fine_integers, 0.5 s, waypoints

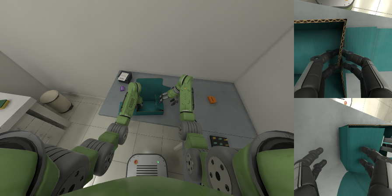R 551 -161 102, -1 36 -93, -2 93 36, 95, tips 18 -58 147, 18 53 147, -18 53 146, -18 -54 146. L 546 85 29, 0 0 -100, 3 100 0, 0, tips 19 0 143, 18 -14 146, -18 -7 140, -18 7 139. Base. Head 0 55. Camera 105 -1 795, 57 0 -82, 0 -100 0
55086,-16071,10194,414,-30797,-5750,9543,1826,-5796,14683,1842,5346,14658,-1842,5326,14643,-1842,-5400,14643,54567,8461,2854,531,31403,-13,0,1854,1,14319,1842,-1382,14642,-1842,-676,13965,-1842,699,13946,0,0,0,7,9613

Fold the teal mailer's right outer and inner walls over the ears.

55049,-13329,8797,401,-30638,-6502,6580,1827,-4323,14683,1842,3813,14654,-1842,3797,14627,-1842,-3816,14641,54546,8494,2652,538,31433,16,0,1836,-1140,13592,1842,-105,14177,-1842,711,13301,-1842,-744,13312,-1,9,2,5,9613
